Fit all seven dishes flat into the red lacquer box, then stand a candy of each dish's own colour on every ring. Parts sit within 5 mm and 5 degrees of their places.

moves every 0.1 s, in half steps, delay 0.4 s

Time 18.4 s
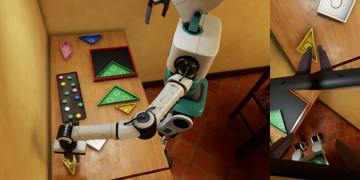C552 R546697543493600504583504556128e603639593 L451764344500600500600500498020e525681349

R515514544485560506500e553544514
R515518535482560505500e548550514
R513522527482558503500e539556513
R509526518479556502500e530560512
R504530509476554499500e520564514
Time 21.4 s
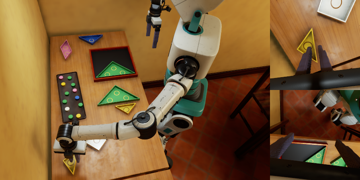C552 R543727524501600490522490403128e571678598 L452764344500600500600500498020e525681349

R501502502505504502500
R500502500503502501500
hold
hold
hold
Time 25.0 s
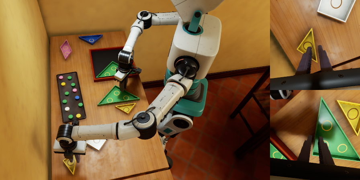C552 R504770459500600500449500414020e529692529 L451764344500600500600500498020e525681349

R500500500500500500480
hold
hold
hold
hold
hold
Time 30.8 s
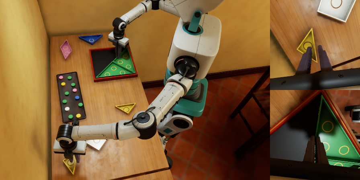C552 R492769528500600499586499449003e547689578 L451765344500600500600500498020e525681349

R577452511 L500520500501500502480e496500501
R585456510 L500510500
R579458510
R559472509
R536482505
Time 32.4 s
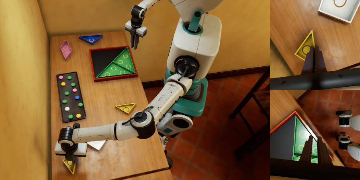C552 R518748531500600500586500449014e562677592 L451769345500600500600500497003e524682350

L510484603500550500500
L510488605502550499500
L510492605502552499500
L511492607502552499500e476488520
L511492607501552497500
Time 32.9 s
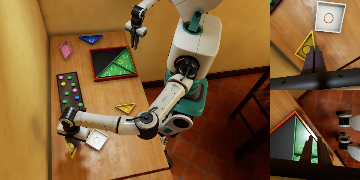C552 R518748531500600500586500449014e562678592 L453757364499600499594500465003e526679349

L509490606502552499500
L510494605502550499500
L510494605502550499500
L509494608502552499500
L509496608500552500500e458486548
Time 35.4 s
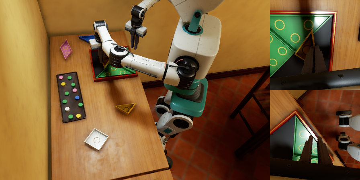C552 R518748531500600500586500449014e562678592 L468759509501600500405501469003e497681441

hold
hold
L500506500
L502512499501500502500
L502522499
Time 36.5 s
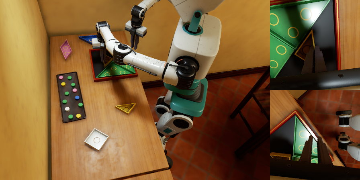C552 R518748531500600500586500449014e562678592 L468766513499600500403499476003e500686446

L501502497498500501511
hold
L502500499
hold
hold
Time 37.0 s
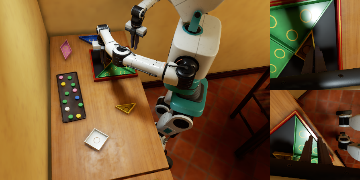C552 R518748531500600500586500449014e562678592 L468769512499600500403499476003e499687444

hold
L500488500
L499476498502502499526
L495464487502504499500
L493460471499510498500
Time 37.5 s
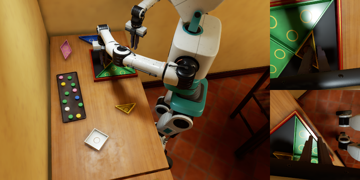C552 R518748531500600500586500449014e562678592 L469769512499600499403498476014e499687444

L487464445499520498500
L481474422500528500500
L476480409499530498500
L477480406499532498500
L478480408499532498500
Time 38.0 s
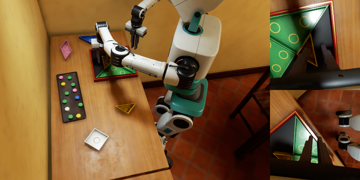C552 R518748531500600500586500449014e562678592 L467760505499600500401499485040e496681436

L478482408499532498500
L476482411499532498500e502486426
L477482412499530498500e506484431
L479482412497530499500
L479484412497530499500
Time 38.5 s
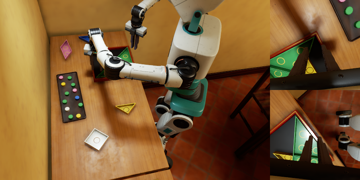C552 R518748531500600500586500449014e562678592 L460755480499600501401499515040e492678411

L479482418500528500500
L482484425499526498500
L486488446497518499500
L490494468498512501500
L496498484
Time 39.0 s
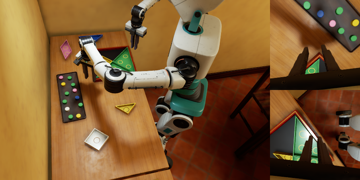C552 R518748531500600500586500449014e562678592 L455750458500600501409500540040e494675396

hold
hold
hold
B500500502
B501500510
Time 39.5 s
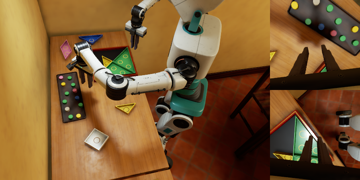C552 R518748531500600500586500449014e562678592 L452748447500600500415500552040e497674387

B502500520
L499500498 B503500531
R499500498 B503500541
L499500498 B504500549
B505500557
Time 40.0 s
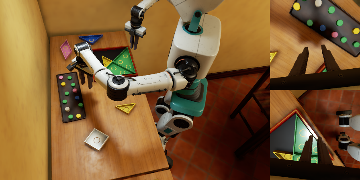C552 R516748530500600500587500451014e560678592 L452748444500600500413500550040e497674386

L499500498 B506501564
R499500498 L501500497 B506501570
B506500573
B506500576
B506501578
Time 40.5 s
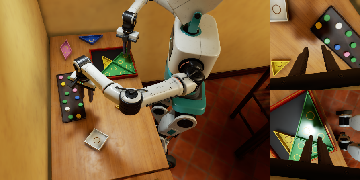C552 R504748514500600500595500467014e538678584 L457748418500600500406500533040e510674370

B507501578
B507500576
B506500572
B506500568
B505500562
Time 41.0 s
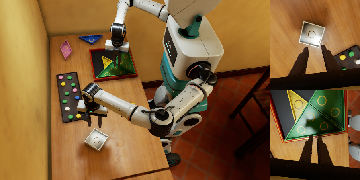C552 R490748481500600500600500499014e497678556 L476748375500600500400500502040e545674346

B505501555
B504501547
L498500501 B503500538
R499500503 B502500528
B502500518
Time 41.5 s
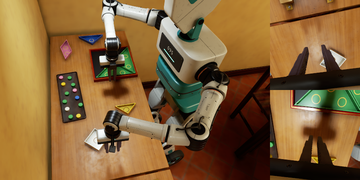C552 R487748454500600500597500524014e475678528 L499748348500600500403500477040e574674337

B501500508
L498500501
hold
hold
R500500500
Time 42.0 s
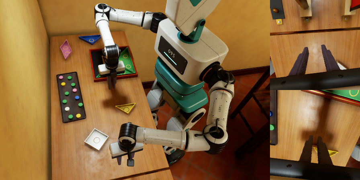C552 R487748444500600500594500533014e469678516 L510748339500600500405500468040e585674335

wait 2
R503502497500514500506
R507506491500530500500
R514510482500552500500
R520514475500572500500
R522516472500582500500
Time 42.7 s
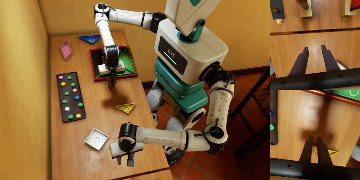C552 R487748444500600500594500533014e469678517 L510748339500600500405500468040e584674335

R523516472500584500500
R523516472500584500500
R523516472500584500500e501504463
R523516472500584500500e502500465
R522516472500586500500
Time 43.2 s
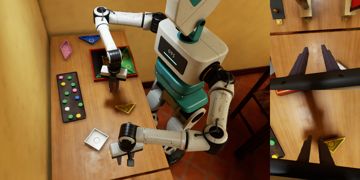C552 R492751438500600500596500472020e468680508 L510748339500600500405500468040e584674335

R523516472498586501500
R523516472498584501500
R523516470500584500500
R523516472500584500500
R522518472500582500500
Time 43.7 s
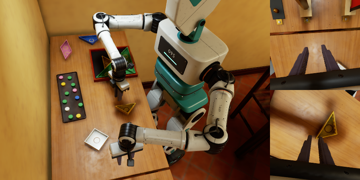C552 R498756430500600500545500411020e469682498 L510748339500600500405500468040e584674335

R520520475500576500500
R514522482500556500500
R509522490500532500500
R503514497
R500504500498502501500
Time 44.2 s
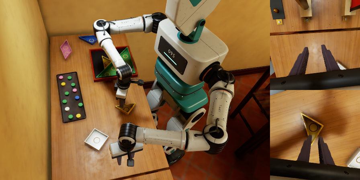C552 R504761422500600500469500405020e471687488 L510748339500600500405500468040e584674335

R500500500
R500500500500500500500
hold
hold
R500508500
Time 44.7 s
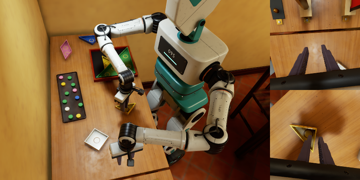C552 R506764420500600500449500414020e472689487 L510748339500600500405500468040e584674335

R500518500
R500526500
R500530500
R500526500
R500520500
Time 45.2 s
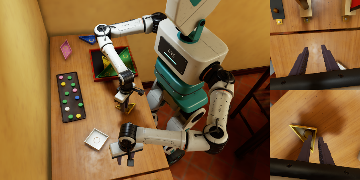C552 R506766420500600500449500414020e472690487 L510748339500600500405500468040e584674335

hold
R500504500
hold
R500500500500500500480
hold
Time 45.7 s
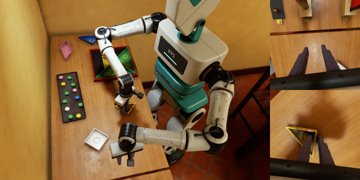C552 R506772420500600500449500414020e473693486 L510748339500600500405500468040e584674335

hold
hold
hold
hold
hold
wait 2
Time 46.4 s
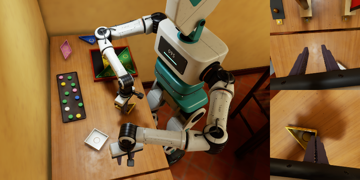C552 R506772420500600500449500414003e473693486 L510748339500600500405500468040e584674335

hold
R498500501
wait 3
R500486500
R499468503500502500500e496476501
R493446516
R485432534
R474442559
R466464584
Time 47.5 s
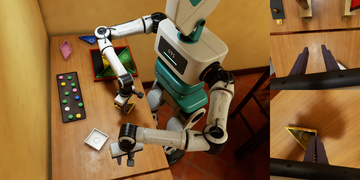C552 R506769420500600500448500414003e472691487 L510748339500600500405500468040e584674335

R463480593
R462486596
R463488600
R466490601
R468492600
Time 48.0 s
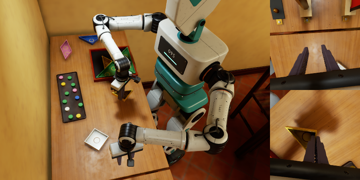C552 R498756438500600499448499414003e468684507 L510748339500600500405500468040e584674335

R470492599e537488612
R473494603
R477496603
R482498603
R484500605
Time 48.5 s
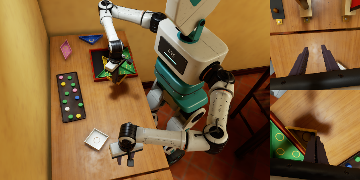C552 R490754463500600499448499414003e472682534 L510748339500600500405500468040e584674335

R489504605
R493506605502500499500
R500510605
R506512605e611500560
R508514604e613500549
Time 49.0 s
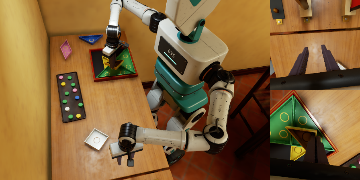C552 R484753495500600499448499414003e497681569 L510748339500600500405500468040e584674335

R507514602e613500538
R508514600
R508516589
R505518564
R501516536
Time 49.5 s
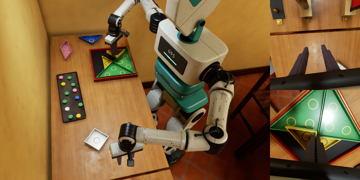C552 R486757524500600499448500414003e529681585 L510748339500600500405500468040e584674335

R500508517
hold
hold
hold
R501508497
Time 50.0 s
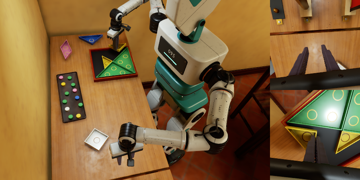C552 R487761539500600500449500414003e543679587 L510748339500600500405500468040e584675335

R501516497
R500522500e496504501
R500526500e496504501
R503524503e500504500
R507518506
R509510507
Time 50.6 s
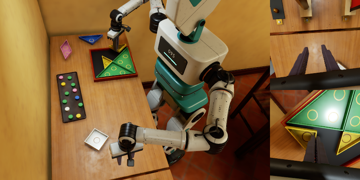C552 R487763539500600500449500414003e542679587 L510748339500600500405500468040e584674335

R511506506
R508504503
R503502501500500500511
hold
hold
